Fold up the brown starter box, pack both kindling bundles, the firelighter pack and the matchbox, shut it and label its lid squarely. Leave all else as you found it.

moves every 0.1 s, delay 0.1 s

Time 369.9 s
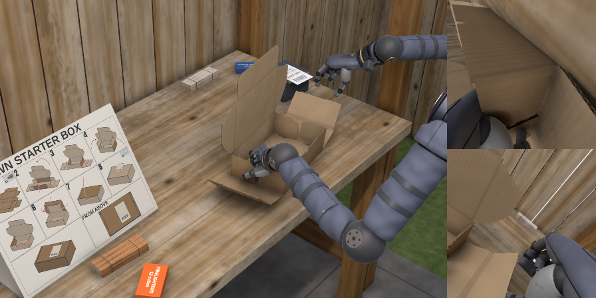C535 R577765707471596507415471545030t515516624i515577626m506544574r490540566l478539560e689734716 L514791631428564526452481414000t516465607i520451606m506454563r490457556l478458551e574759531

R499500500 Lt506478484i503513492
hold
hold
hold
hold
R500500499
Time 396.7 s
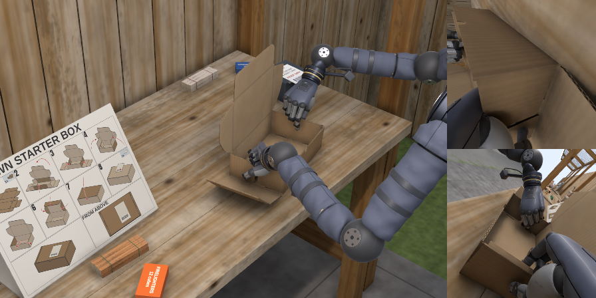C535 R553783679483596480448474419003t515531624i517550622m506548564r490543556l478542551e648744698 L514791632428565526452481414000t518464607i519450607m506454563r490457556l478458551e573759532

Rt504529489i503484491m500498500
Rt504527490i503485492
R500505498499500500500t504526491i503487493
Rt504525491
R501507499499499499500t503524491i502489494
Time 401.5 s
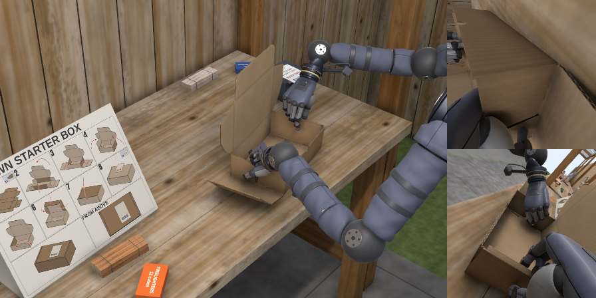C535 R554782679492599485447484417011t514526624i517557623m506547569r490543557l478542552e645741698 L514791632428565526452481414000t518465607i520451607m506454563r490457556l478458551e573759532

Ri500496498m501500500
R501505502496500503500
R501509502491500505500i500496499m500500499
R501512502491500505500
R502514503493500503500
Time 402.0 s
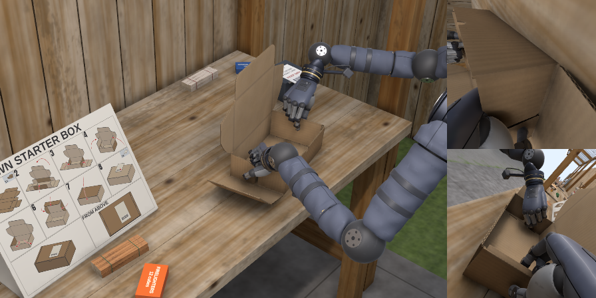C535 R554783679488597479448476418011t514526624i517555622m507548566r490543557l478542552e646742697 L514791632428565526452481414000t518464607i520450607m506454563r490457556l478458551e573759532

R502515503496500501500m500499500
Rt501502499m500498500
R502515504t501503499
Rt501504499m500497500
R503515504
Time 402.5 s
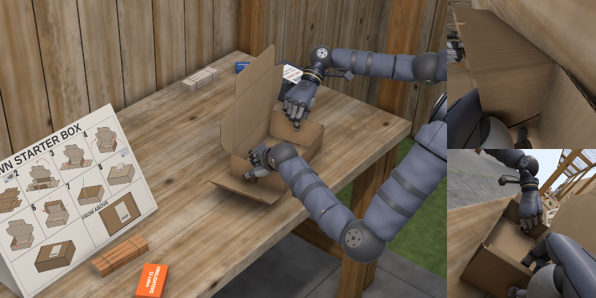C535 R553783678484595473450469419013t514524624i517554622m506549564r490543557l478542552e646744696 L514791631428564526452481414000t518464607i520450607m506454563r490457556l478458551e573759532

Rt501506499i499506502m500494510r500497509l501497507 Li503515489
Rt502511498i500501501m500495508r500498507l501497506
Rt503522495i502490497m500496506r500499503l501498503
R502516503t504532489i505477489m500498502r500500497l501501498
Rt504534487i505475487m500499500r500500497
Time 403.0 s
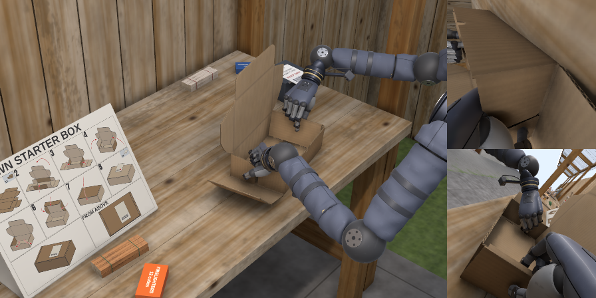C535 R554783678483595474450469419009t515527624i517554623m506546567r490541563l479539557e647744696 L514791632428564526452481414000t518465607i520451607m506454563r490457556l478458551e573759532

Rt504535486i504478488m500499500r500500497l501501498
R501515501499500497500m500499500r500501497l500500498e501499499
R501515501500500497500l500500498
R501514501501500497500i504477488m500498500r500501497l500500498
R501515500501500497500l500501498
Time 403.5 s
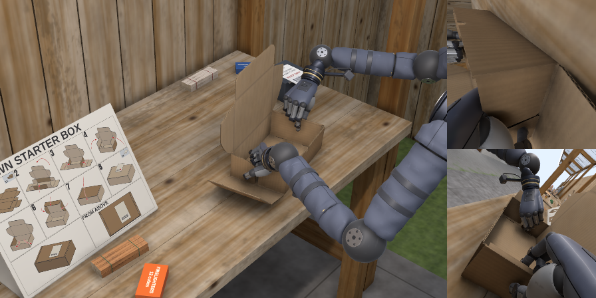C535 R554783679485596476449471419006t515530624i518553623m506549565r490541559l479540553e646743697 L514791632428564526452481414000t518465607i520451607m506454563r490457556l478458551e573759532

R501516500503500496500
R501519500506500495500
R501521499507500494500m500498500r500501499l500501499
R501524500507500493500
R502526500507500493500m500498500r500501499
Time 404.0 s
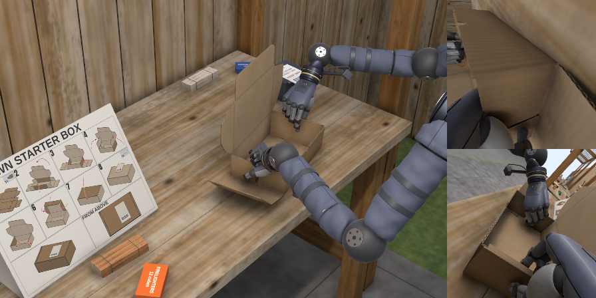C535 R554784679490598486448482417005t515530624i517552623m506548563r490542556l478542551e645741697 L514791631428564526452481414000t518465607i520451607m506454563r490457556l478458551e573759532

R502527501507500493500
R502527501507500493500
R503527501506500494500
R503527501503500496500
R503526502
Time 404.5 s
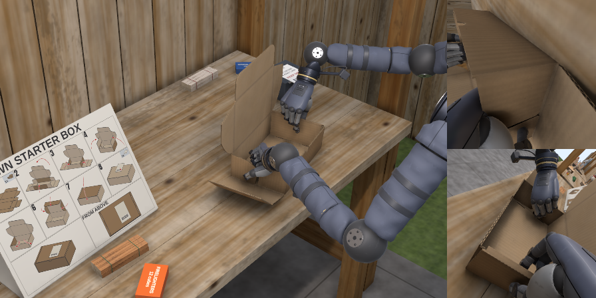C535 R553784679497600498447497415004t515530624i517552623m506546560r490543556l478542551e642738697 L514791631428564526452481414000t518465607i520451607m506454563r490457556l478458551e573759532

hold
hold
R503522502496500499500t502522493i503485493m500500502
R503517503493500501500t501505499i501496499m500500501
R504512504490500503500t500499500i500502500
R504507504488500505500t500498499i500503500
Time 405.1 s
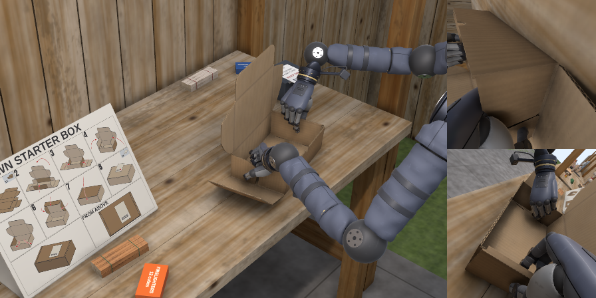C535 R553784678496600494447493416005t515529624i517552622m506546560r490543556l478542551e643739697 L514791631428564526452481414000t518465607i520451607m506454563r490457556l478458551e574759532

R504502505486501506500t500500499i499504500m500499500
R504500505486501507500 L499504502
R503499505488500506500i500501500m500499501r500500501l500500501
R501500503489500505500t501504500i500502501m500497513r500498510l501497508
R500501501493501504500t501509499i500497500m500497511r500498508l501497507
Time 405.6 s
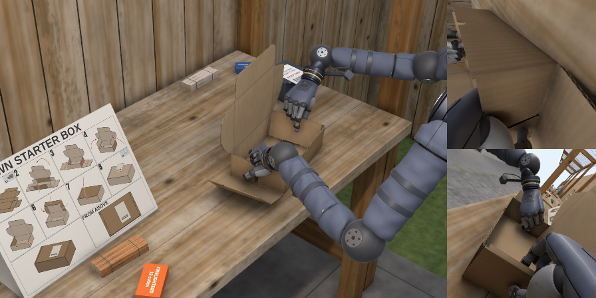C535 R554783679485595473449469420012t514526623i516559624m506546561r490543556l478542551e647743697 L514791632428565526452481414000t518465607i520451607m506454563r490457556l478458551e573759532

Rt501514497i501490497m500499507r500499503l501499503 L498504499
R499503499t501514497i502486495m500501499r500500497l501501498
R498503498500499499500t501509498i502491497m500500497r500500497
Rt501506499i500498500m500500497r500500497l500500498
Rt500504500i499504502m500500497r500500497l500500498
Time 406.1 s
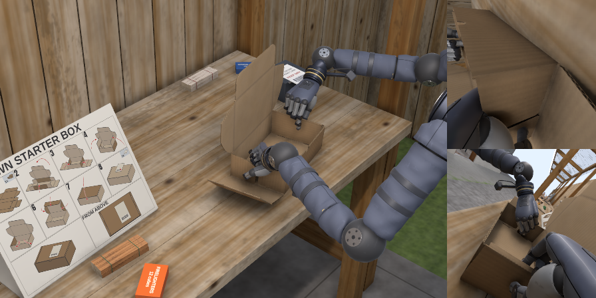C535 R554782679481593468450463422003t515531623i517553622m507544567r490541561l479540555e648744696 L514791632428564526452481414000t518465607i520451607m506454563r490457556l478458551e573759532

Rt500506499i499502501m500500499r500501498
Rt501516495i502490496m500500501
Rt503527489i505477488m500500501
Rt503531487i505474486m500500499r499501499l500501499
Rt504531486i505476487m500500498r499501498 L499504500
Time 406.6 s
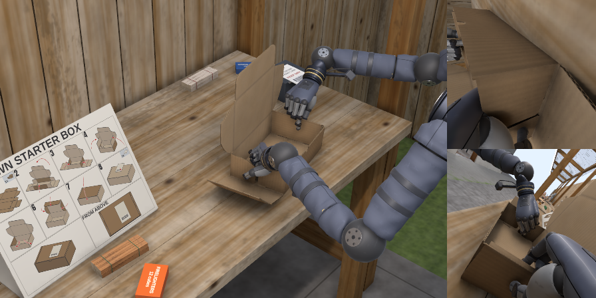C535 R554782679481593468450463422002t515532623i517553623m507545565r490541558l479540553e648744696 L514791632428564526452481414000t518465607i520451607m506454563r490457556l478458551e573759532

R499502498m500500498l500501498
Rr500501498
hold
R498501497501500499500
R498501497502500498500
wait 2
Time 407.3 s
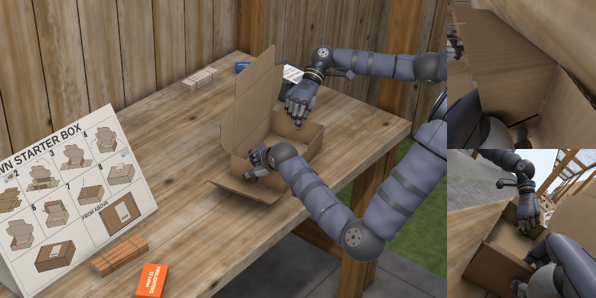C535 R554783679483594470449465421000t515534623i517553623m507545563r490543556l478542551e647744696 L514791632428564526452481414000t518465607i520451607m506454563r490457556l478458551e573759532

R498505497503499498500
R498509497505499497500
R498512496507500496500
R498516496508500495500
R498519496508500494500
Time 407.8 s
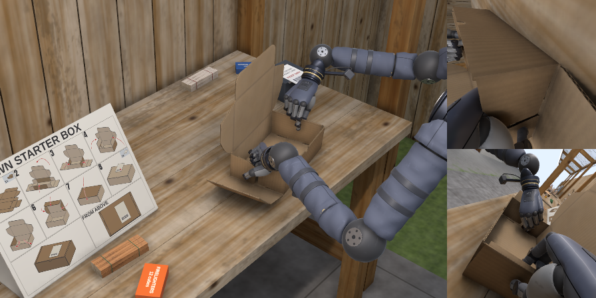C535 R554783679486596476448472419000t516534623i517552623m507545561r490543556l478542551e647743697 L514791632428564526453481414000t518465607i520451607m506454563r490457556l478458551e573759532

R499522496508500493500
R499525496508499493500
R499527497508499493500
R500529498507500493500
R500531498507500493500
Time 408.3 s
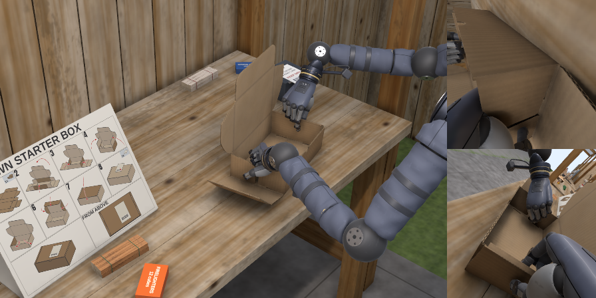C535 R554783679492599489447487416000t516534623i517552623m507545559r490543556l478542551e644740697 L514791632428564526453481414000t518465607i520451607m506454563r490457556l478458551e573759532

R500532499506500494500
R501532499504500494500
hold
hold
hold
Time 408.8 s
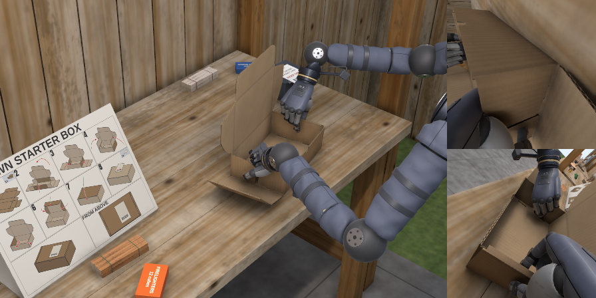C535 R553784679498600500446499416000t516532623i517549621m507545557r490543556l478542551e642738697 L514791631428564526453481414000t518465607i520451608m506454563r490457556l478458551e573759532

R502531501t502527490i503485492m500501505
R503532502t502522493i502489495
R503532502t501519494i501492497
R503533503t501518495i501494498
Rt501517495i501496499
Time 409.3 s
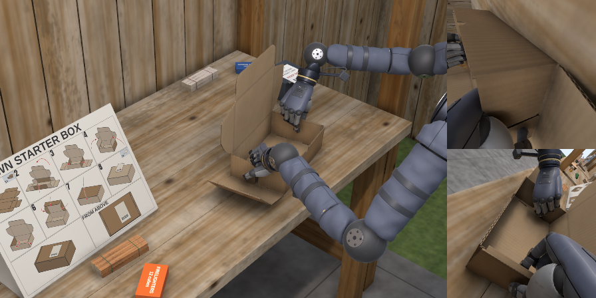C535 R553785678498600501446499416002t516530624i518549621m507544556r490543556l478542551e642738697 L514791631428564526453481414000t518465607i520450608m506454563r490457556l478458551e573759532

R504533504t501516496i500498499
R505533504t501515496i500499500
hold
Rt501515496
Ri500499499
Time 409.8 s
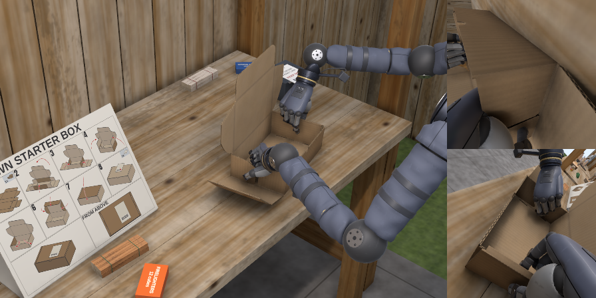C535 R553785678498600502447500415003t516528624i517549622m507544554r490543556l478542551e641738696 L514791631428564526453481414000t518465607i520450608m506454563r490457556l478458551e573759532

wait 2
Rt501518495i501497499
Rt501520494i501494498
Rt502524492i502490496
Rt503534486i503482489m499501509
R505531504t504535485i504482489
Rt504537484i504481488m499501508e502506497
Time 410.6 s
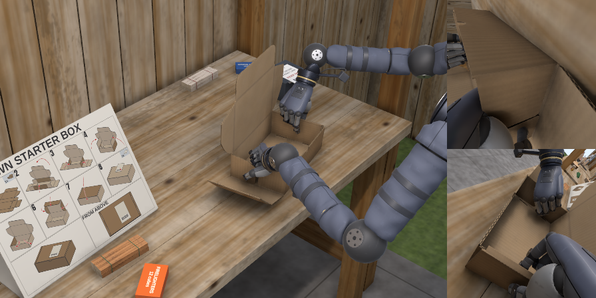C535 R553785678498600502447501415002t516529624i518547621m507544554r490543556l478542551e641738696 L514791631428564526452481414000t518465607i520451608m506454563r490457556l478458551e573759532

R505530504
R504529504498500496500i504481489
R504527504
R504525503498500496500
R504523503
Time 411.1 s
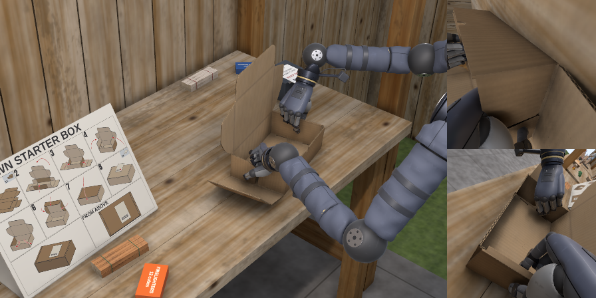C535 R553785678498600503447502415001t515529624i518547621m506544554r490543556l478542551e641737697 L514791631428564526452481414000t518465607i520451608m506454563r490457556l478458551e573759532

R504521503
R503519502
R503518502
R503516502
R502514502
R502513501
R502512501
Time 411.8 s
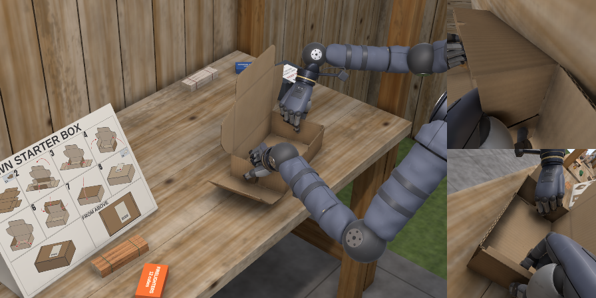C535 R553785678500600503447503415001t515531624i517548622m506544555r490543556l478542551e641737697 L514791631428564526452481414000t518465607i520451607m506454563r490457556l478458551e573759532

hold
R502511501
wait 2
R502515501499500498500
R502519501500500497500
R502523501501500496500
R502526501502500495500
R503528502503500495500
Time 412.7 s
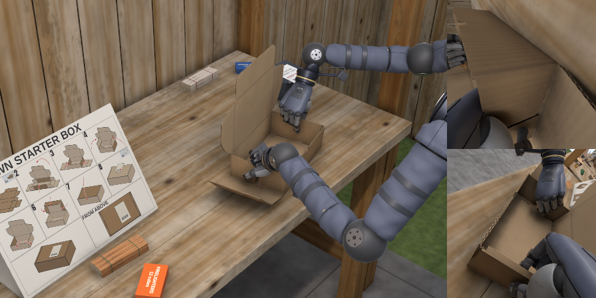C535 R553785678501600505447504415001t515531624i518548622m506544555r490543556l478542551e640737697 L514791631428564526453481414000t518465607i520451607m506454563r490457556l478458551e573759532

R503529502503500495500
R504530503502501495500
R504531503502501495500
R504531504502500494500
R505531504502500494500
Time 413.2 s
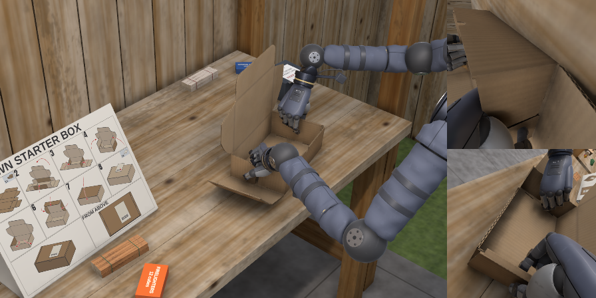C535 R553786678504599513446513417001t515529624i518546621m506544556r490543556l478542551e638735696 L514791631428564526452481414000t518465607i520451607m506454563r490457556l478458551e573759532

R505530504501500496500
R505529505500500496500 Lt503479486i504515488
hold
R505520506
R505517506 L498504502
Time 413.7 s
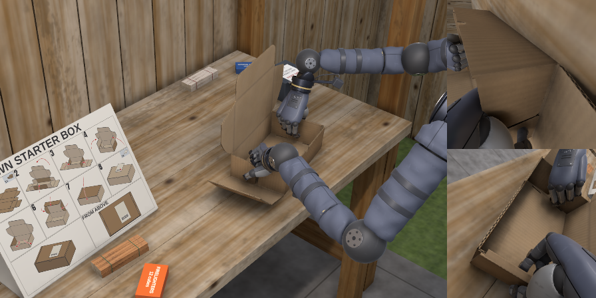C535 R553790678509598517448520417002t514528624i518545620m506545562r490544555l478542551e636735694 L514791631428565526452481414000t518465607i519451607m506454563r490457556l478458551e573759532

hold
R505517506499501499500
hold
hold
R505513505498501499500t504529491i503487493
R504510504497501500500t501510498i501495498
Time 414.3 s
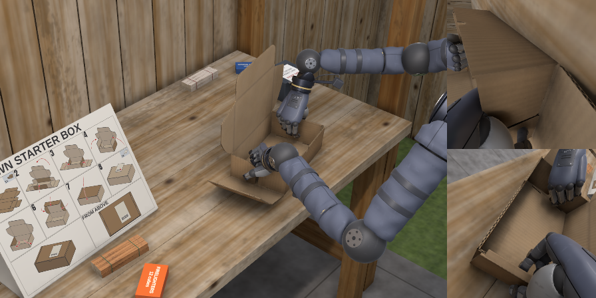C535 R553790678509598517448520417002t514528624i518545620m506545562r490544555l478542551e636735694 L514791631428565526452481414000t518465607i520451607m506454563r490457556l478458551e573759532

R503507503496500500500t500499500i500501500r501500500
R502504502497500500500t501498499i500502500r500499500
R501502501498501501500t501498499i500503500r499500500
R500499501498501501500t500497499i499504500r499500500
Rt501498500i498514503m500499505r500497504l500500503
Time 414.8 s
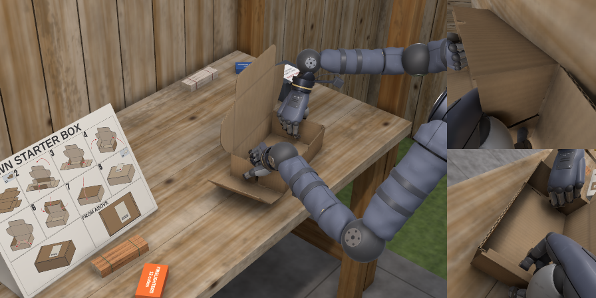C535 R553790677509599514448517416007t513524624i518547620m506545562r490544555l478542551e637736695 L514791632428565526452481414000t518465607i520451607m506454563r490457556l478458551e573759532

R500499501t501500500i497519504m500499504r501495506l500499503
Rt501502501i497520505m500499508r500498507l501498506
Ri499509502m500500505r500497508
Rt501504501i500501501r500499509l500500503
Rt501504500m500500502r500499508l500500502
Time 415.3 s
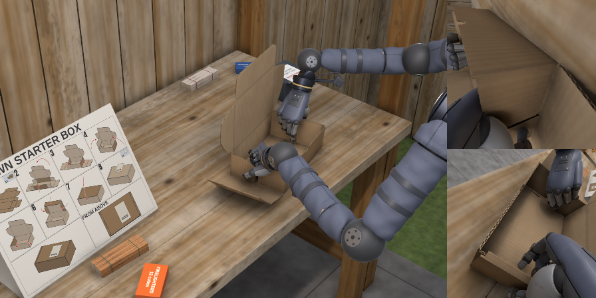C535 R554789677509599513447516416019t514523625i515570626m506543570r490541562l479540557e637736695 L514791632428565526452481414000t518465607i520451607m506454563r490457556l478458551e573759532

Rm500500502r500501506
Rt501504499m500500502l501499502
Rm500500502r500500503 L499504499
R499497499m500500502r500500502
R498492498
